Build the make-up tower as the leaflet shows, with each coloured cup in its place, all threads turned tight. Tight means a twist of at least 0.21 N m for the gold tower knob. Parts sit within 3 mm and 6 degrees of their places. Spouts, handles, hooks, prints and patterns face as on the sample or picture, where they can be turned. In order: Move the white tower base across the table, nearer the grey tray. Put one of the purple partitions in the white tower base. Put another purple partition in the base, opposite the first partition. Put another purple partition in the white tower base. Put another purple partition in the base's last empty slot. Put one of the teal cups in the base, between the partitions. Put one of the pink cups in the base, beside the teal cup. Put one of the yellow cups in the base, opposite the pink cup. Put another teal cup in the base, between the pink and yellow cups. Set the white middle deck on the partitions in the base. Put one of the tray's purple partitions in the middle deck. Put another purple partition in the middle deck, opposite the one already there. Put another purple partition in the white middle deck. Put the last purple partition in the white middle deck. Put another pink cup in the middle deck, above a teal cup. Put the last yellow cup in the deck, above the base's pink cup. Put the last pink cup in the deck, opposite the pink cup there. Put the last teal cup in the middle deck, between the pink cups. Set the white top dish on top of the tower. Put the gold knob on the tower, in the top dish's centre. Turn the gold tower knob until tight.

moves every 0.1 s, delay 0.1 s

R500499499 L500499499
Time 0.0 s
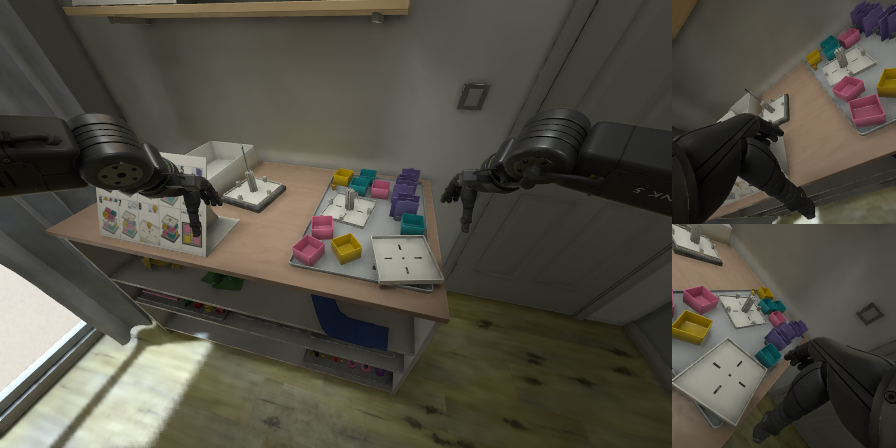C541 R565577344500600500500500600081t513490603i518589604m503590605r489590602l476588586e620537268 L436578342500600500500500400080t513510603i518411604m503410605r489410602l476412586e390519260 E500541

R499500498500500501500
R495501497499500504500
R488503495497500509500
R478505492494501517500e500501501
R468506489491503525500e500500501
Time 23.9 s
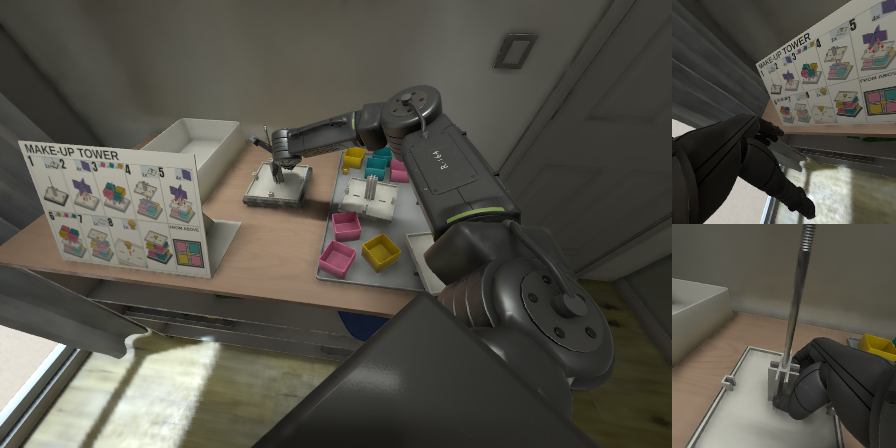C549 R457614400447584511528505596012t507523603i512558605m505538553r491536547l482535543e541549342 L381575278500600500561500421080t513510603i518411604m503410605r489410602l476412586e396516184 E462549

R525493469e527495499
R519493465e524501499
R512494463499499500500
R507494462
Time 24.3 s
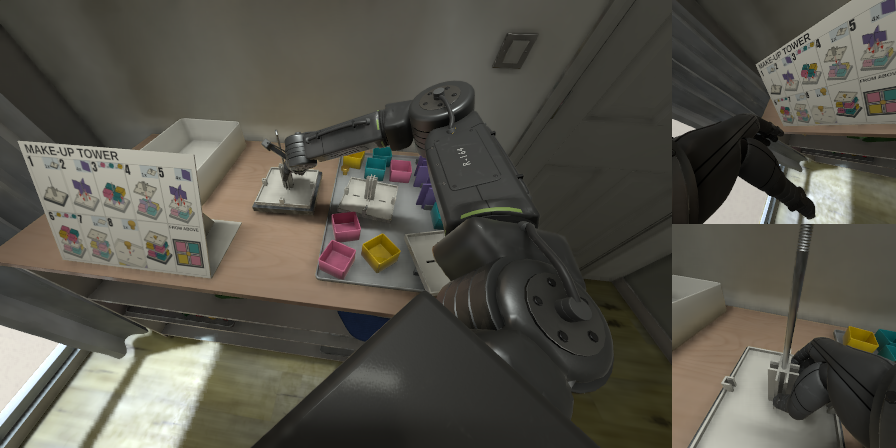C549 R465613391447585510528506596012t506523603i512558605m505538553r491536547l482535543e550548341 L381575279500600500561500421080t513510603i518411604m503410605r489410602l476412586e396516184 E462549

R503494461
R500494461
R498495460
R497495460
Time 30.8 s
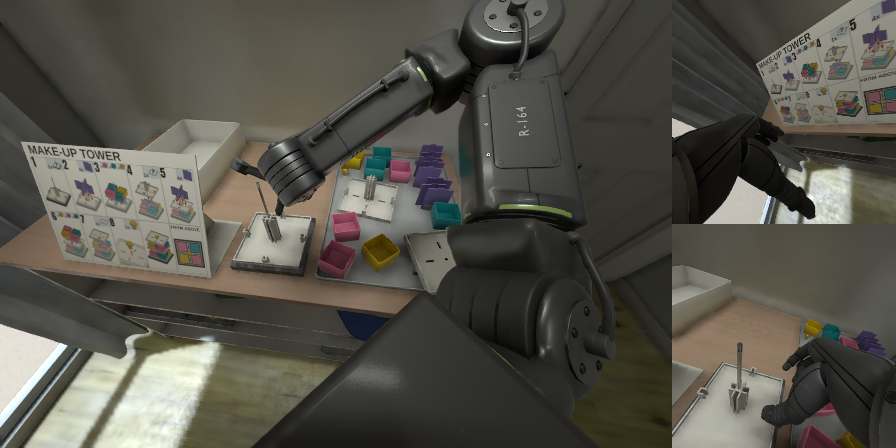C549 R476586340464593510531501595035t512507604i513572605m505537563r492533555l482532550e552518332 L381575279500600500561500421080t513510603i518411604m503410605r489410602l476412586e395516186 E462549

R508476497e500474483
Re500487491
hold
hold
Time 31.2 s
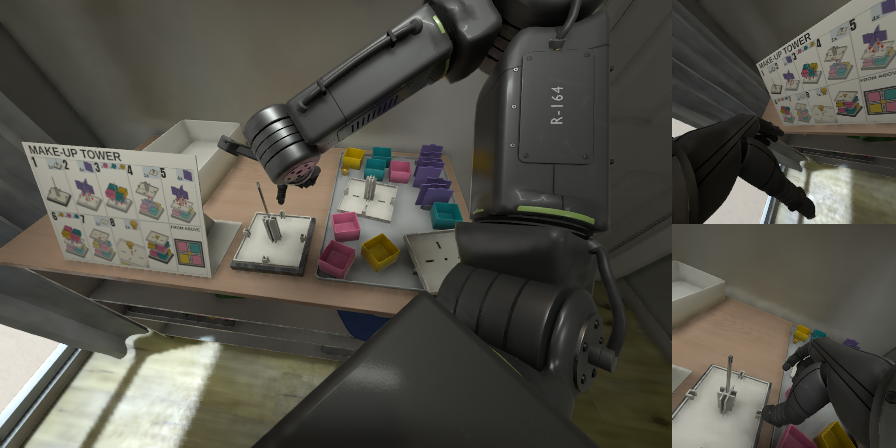C549 R478581339470595511531499595035t512507604i513572605m505537563r492533555l482532550e553512327 L381575279500600500561500421080t513510603i518411604m503410605r489410602l476412586e395516186 E462549

R501499499
hold
B497497504
B488489514
B476478528
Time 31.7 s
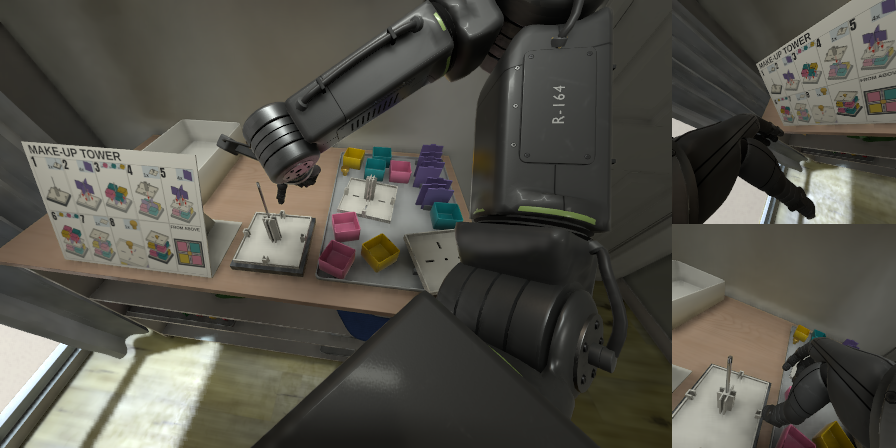C549 R479581339470595510531499595035t512507604i513572605m505537563r492533555l482532550e554511327 L381576279500600500561499421080t513510603i518411604m503410605r489410602l476412586e398516185 E462549

R506498498500500500500 B468469539
B465466543
B467469540
B474476530
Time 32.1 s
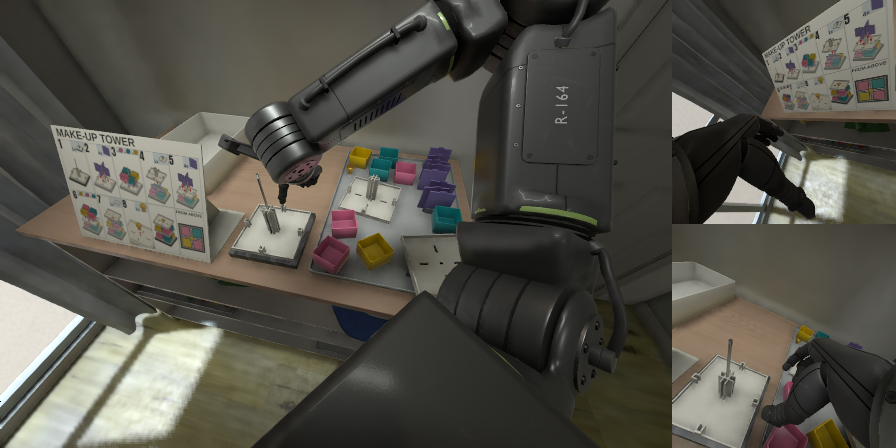C549 R479580339470595511532499595035t512507604i513572605m505537563r492533555l482532550e553512328 L381575279500600500561500421080t513510603i518411604m503410605r489410602l476412586e397516185 E462549

B487488516
hold
hold
hold
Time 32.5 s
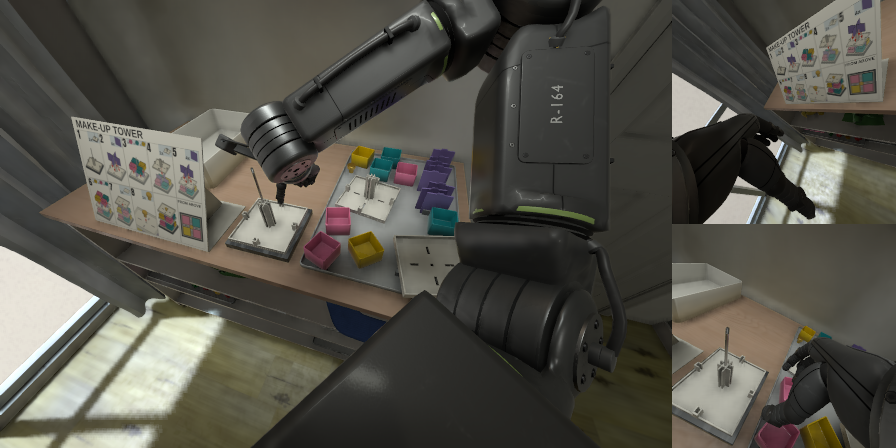C549 R478580339470595510531499595035t512507604i513572605m505537563r492533555l482532550e551512327 L380575279500600500561500421080t513510603i518411604m503410605r489410602l476412586e394516187 E462549

hold
hold
hold
hold
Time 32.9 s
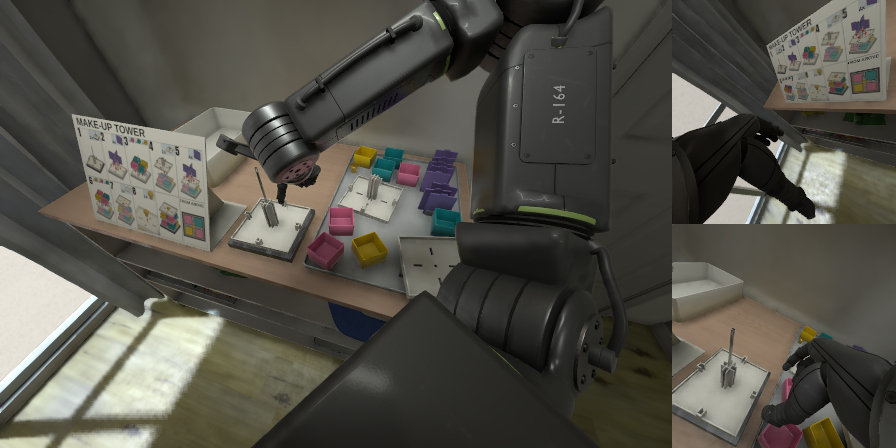C549 R478580339470595510531499595035t512507604i513572605m505537563r492533555l482532550e552511327 L381575279500600500561500421080t513510603i518411604m503410605r489410602l476412586e395516186 E462549

hold
hold
hold
hold
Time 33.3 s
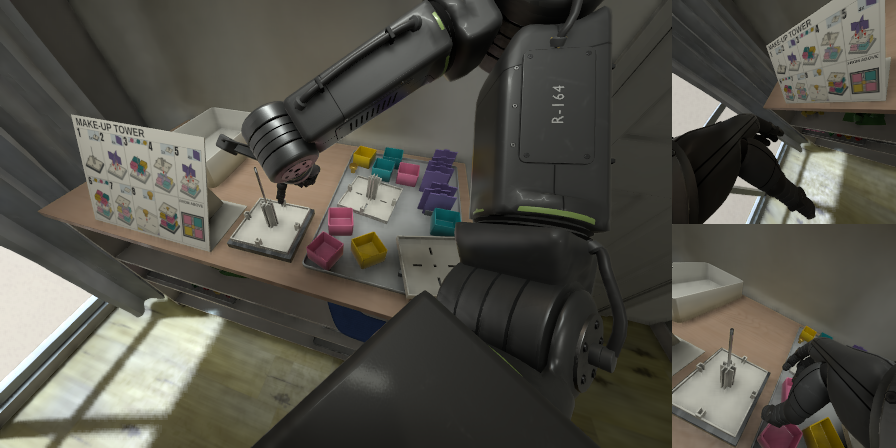C549 R478581339471595510531499595035t512507604i513572605m505537563r492533555l482532550e553511327 L381575279500600500561500421080t513510603i518411604m503410605r489410602l476412586e395516186 E462549

hold
Rt500497500i501503500m500500505
Rt500491501i503510501m499507523
Rt500486500i505515500m499529539
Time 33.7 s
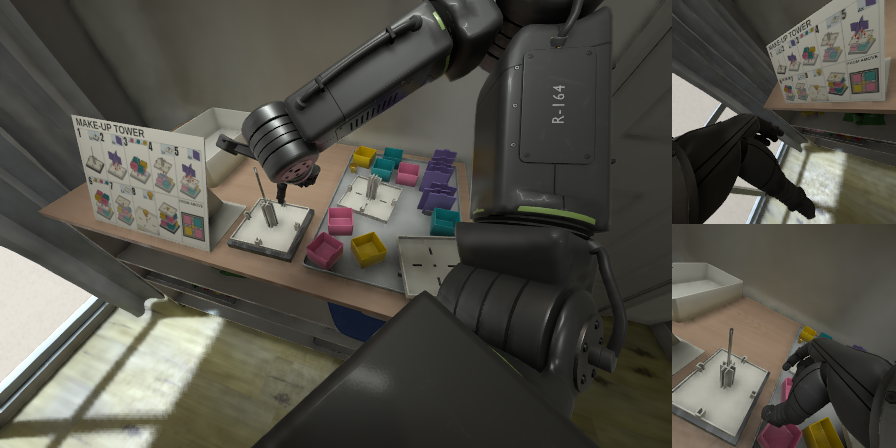C549 R478580339470595510531499595037t512506604i513573605m505536565r492533555l482532550e552511327 L381575279500600500561500421080t513510603i518411604m503410605r489410602l476412586e395516186 E462549

Rt500486499i505513499m500542537
Rt500490498i505508498m501542520
Rm501528504
Rm501516500
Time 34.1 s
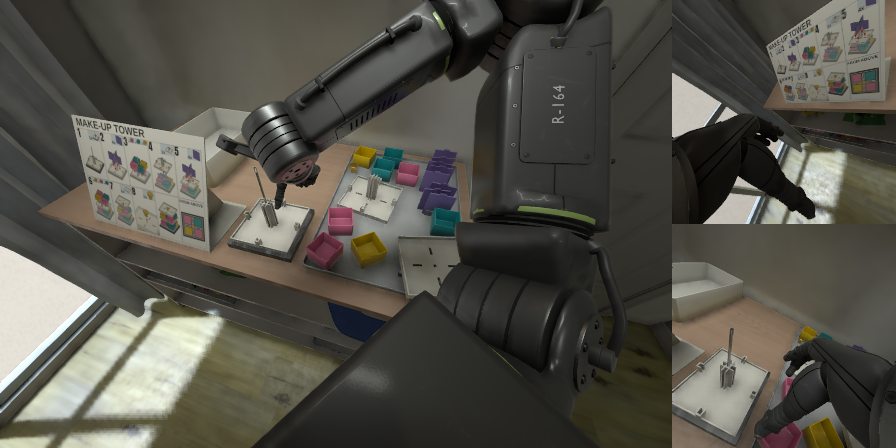C549 R478580339471595510531499595080t512491604i519588605m505578606r492533555l482532550e552511327 L381575279500600500561500421080t513510603i518411604m503410605r489410602l476412586e395516186 E462549

hold
R503501502t500503501i500496501m500493500
R508503508500498499500t500509502i500490501m500489500e508501499
R514508517500495498500t500511501i500489500m500489499e517506501
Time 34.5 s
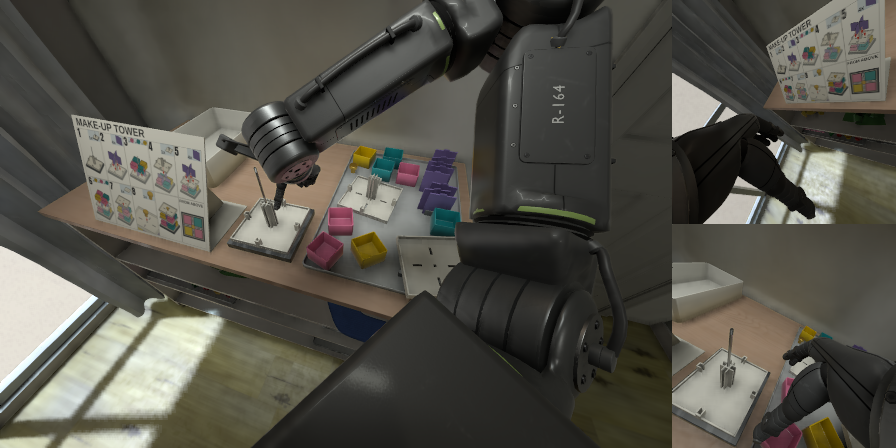C549 R479581340471595510531499595081t512490604i520585606m505584605r492533555l482532550e553512327 L381575279500600500561500421080t513510603i518411604m503410605r489410602l476412586e395516186 E462549

R521516530500490496500t500512500m500489500e529517505
R526524540500486496500t500510500i500493499m500488500e538529508
R531532545500484495500t500511500i500489500m500488500e547546511
R535537546501483496500t500513500i500488500m500488500e554561510
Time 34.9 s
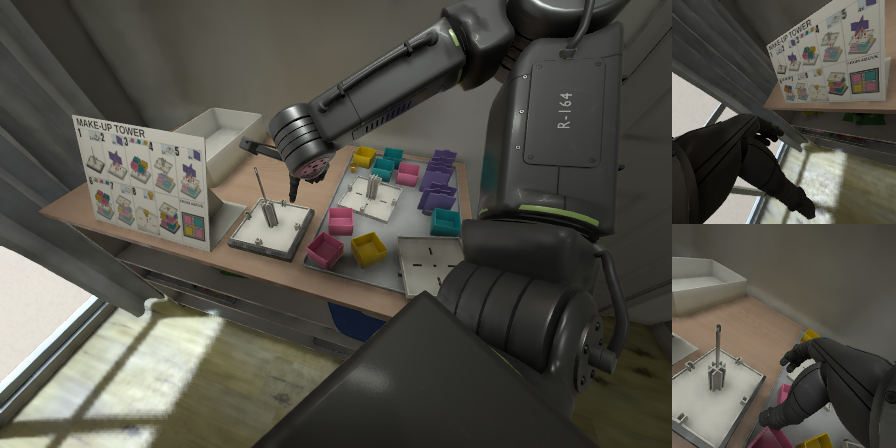C549 R485586349473596507521499598055t512504605i520574605m505570605r492533555l482532550e564519329 L381576279500600500561500421080t513510603i518411604m503410605r489410602l476412586e395516186 E462549

R541538543502484496500t500511500i500488500m500488500e561572504
R546538539503485497500t500510500i500488500m500488500e562577494
R552536535504487497500t500510500i500489500m500495500e559575483
R556534531504490497500t500510500i500494500m500496500e556569474
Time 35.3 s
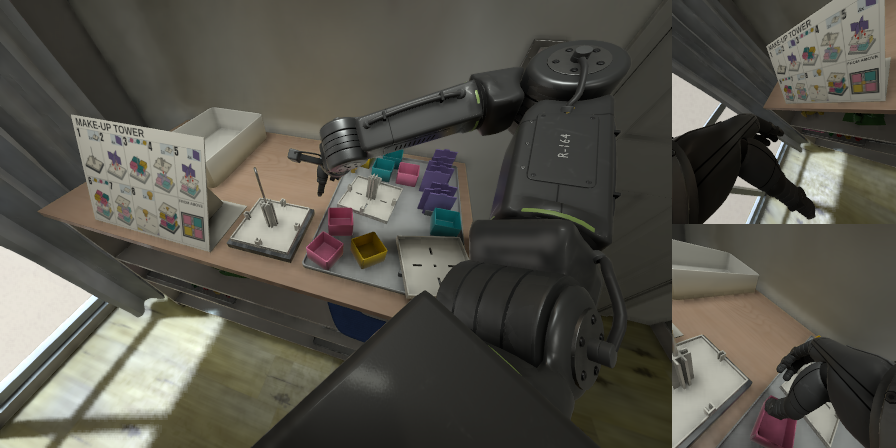C549 R497598363476597503502497600027t512517605i520559606m505555605r492533555l482532550e584543329 L381575279500600500561500421080t513510603i518411604m503410605r489410602l476412586e395516186 E462549

R560530527504493497500t500504500i500496500m500498500
R564526525504495498500t500503500i500499500m500499500
R566521522504497498500t501511496i499493498m500493497r500501499l500501499e541536456
R568517520504499497500t500502500i500499500m500499500r500501500l500500501e535526456
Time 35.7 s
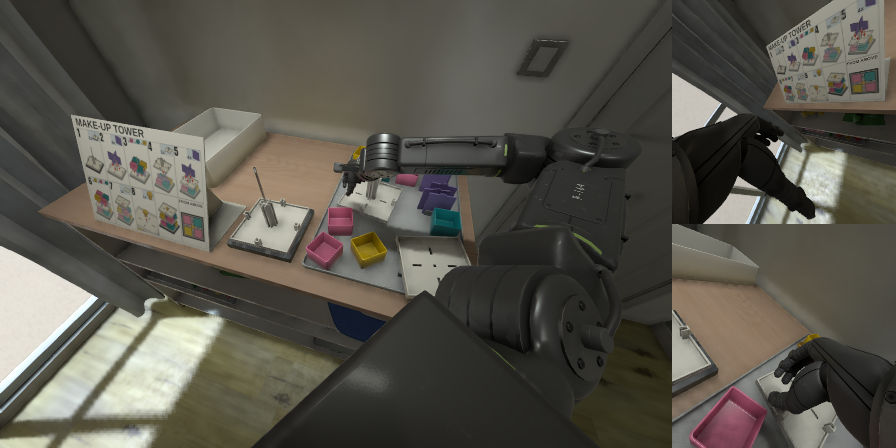C549 R516608372478598505493494600017t512524605i520553606m505553605r492533555l482532550e599561316 L381575279500600500561500421080t513510603i518411604m503410605r489410602l476412586e395516186 E462549

R569511518504501497500l500500501
R570506518504503496500r500500501
R569499519504504496500
R568494519503506495500m500501500e515512469
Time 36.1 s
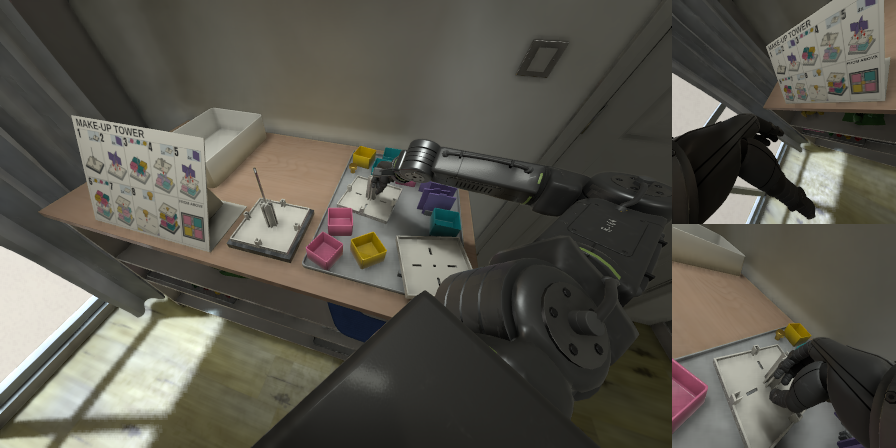C549 R538612379481598509494490599014t512526605i520552605m505552605r492534555l482533550e608566303 L381575279500600500561500421080t513510603i518411604m503410605r489410602l476412586e395516186 E462549

R566488520503508495500
R564483522502509494500
R561476524502511493500
R557472526501512493500
